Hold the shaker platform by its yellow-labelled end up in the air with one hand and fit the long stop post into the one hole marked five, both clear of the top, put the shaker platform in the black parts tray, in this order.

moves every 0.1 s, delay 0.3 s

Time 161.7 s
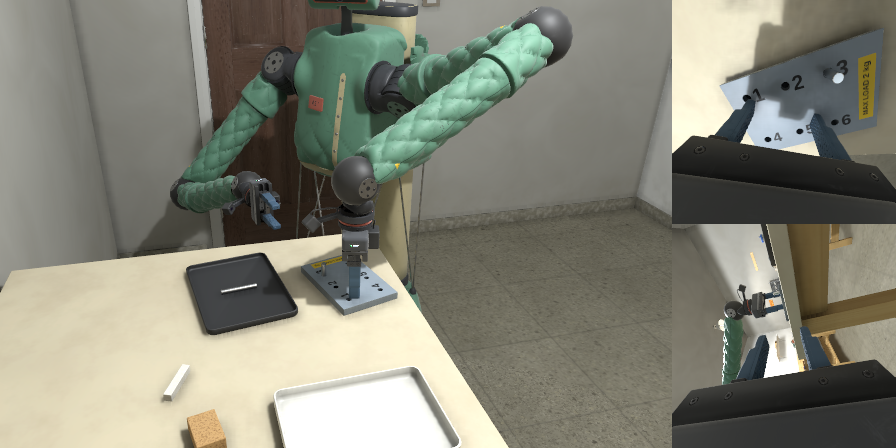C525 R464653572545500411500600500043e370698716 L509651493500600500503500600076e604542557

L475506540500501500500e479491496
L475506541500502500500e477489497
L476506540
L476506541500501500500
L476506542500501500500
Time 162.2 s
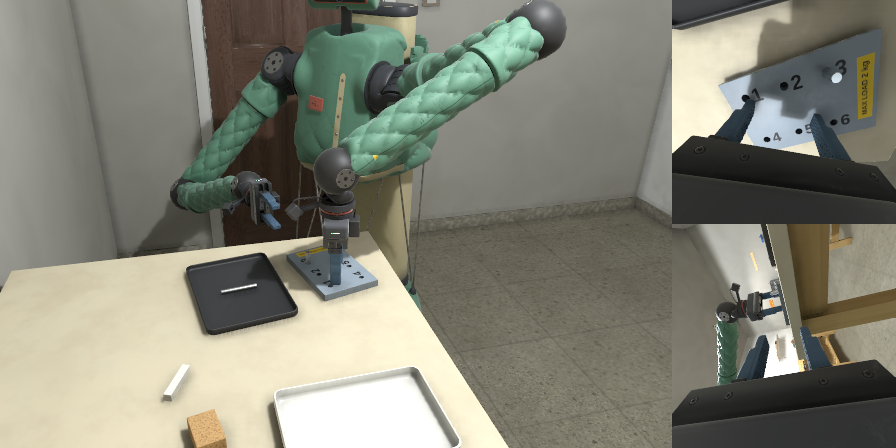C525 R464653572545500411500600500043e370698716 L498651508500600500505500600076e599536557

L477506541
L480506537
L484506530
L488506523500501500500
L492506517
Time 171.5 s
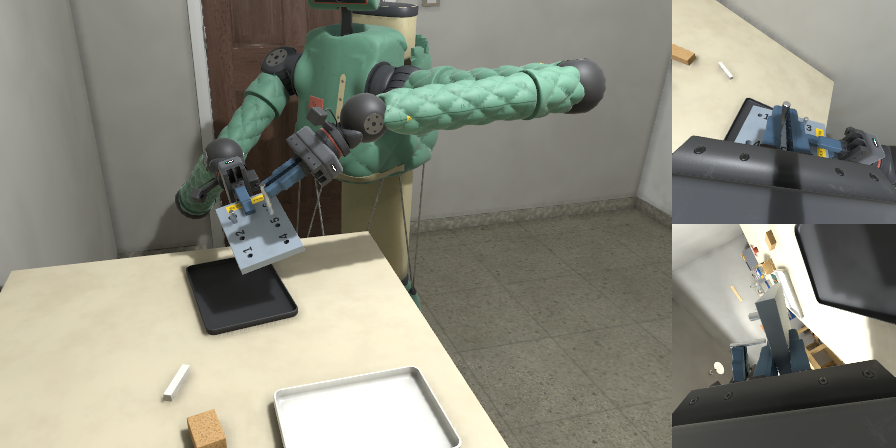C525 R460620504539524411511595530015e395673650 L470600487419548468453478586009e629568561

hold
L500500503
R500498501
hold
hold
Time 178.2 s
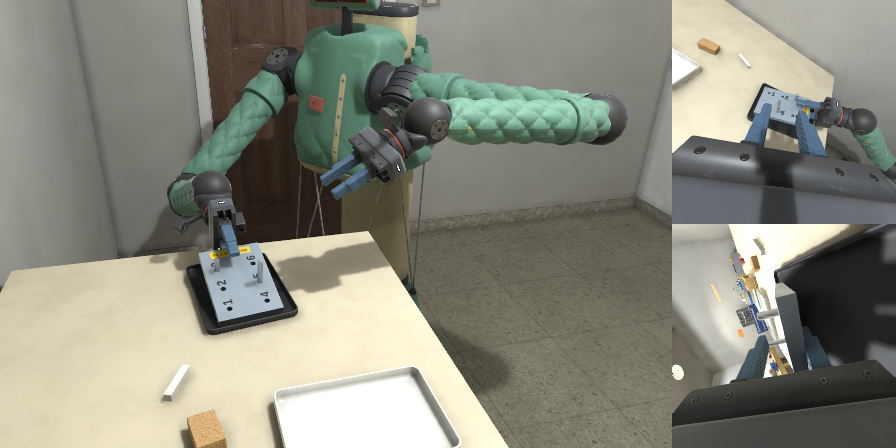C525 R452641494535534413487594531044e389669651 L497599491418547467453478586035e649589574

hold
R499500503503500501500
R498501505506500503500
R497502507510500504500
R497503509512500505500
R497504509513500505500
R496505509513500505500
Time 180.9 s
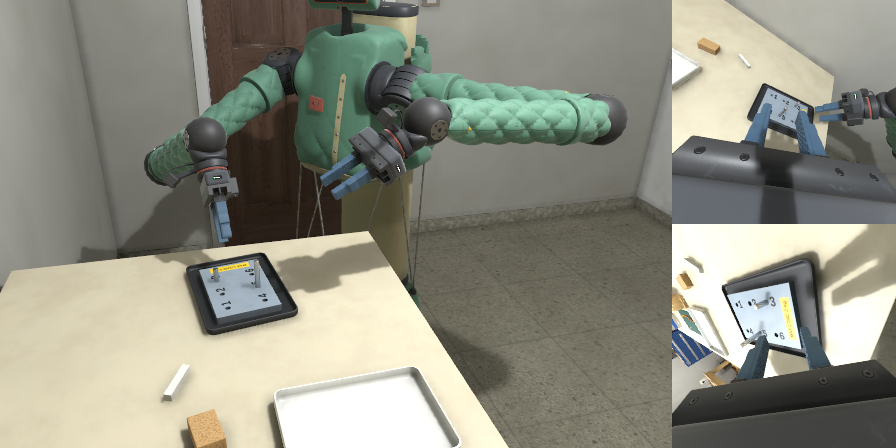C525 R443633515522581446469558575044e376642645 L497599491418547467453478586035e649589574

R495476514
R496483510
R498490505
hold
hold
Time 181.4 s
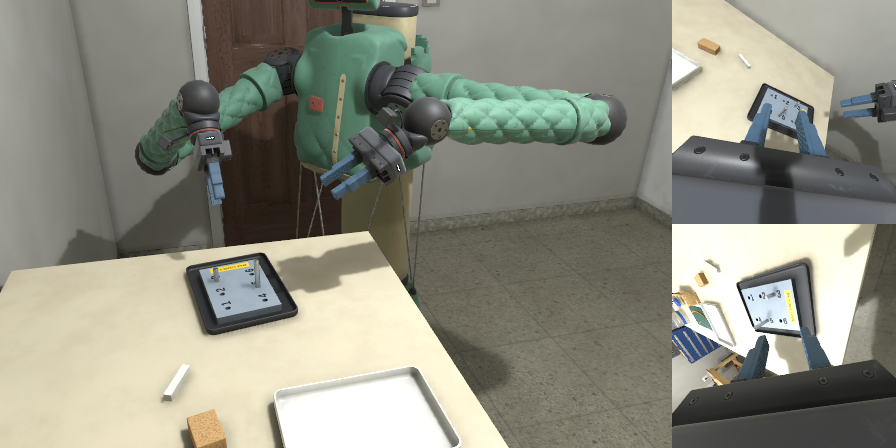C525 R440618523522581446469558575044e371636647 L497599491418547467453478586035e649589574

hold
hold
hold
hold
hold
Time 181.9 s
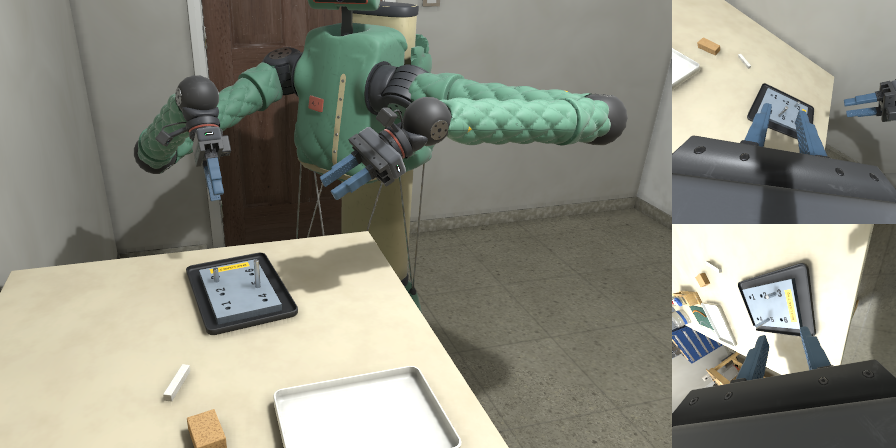C525 R440618523522581446469558575044e371635646 L497599491418547467453478586035e649589574

hold
hold
R500498502
hold
hold
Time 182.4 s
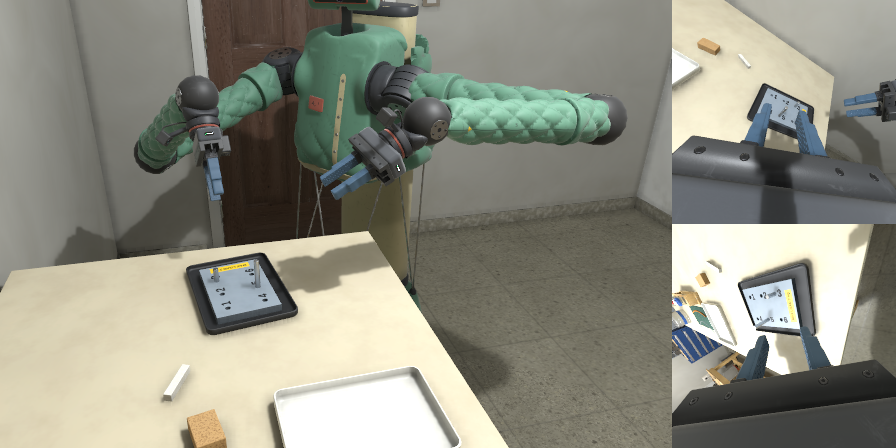C525 R440618523522581446469558575044e371635646 L497599491418547467453478586035e649589574

done
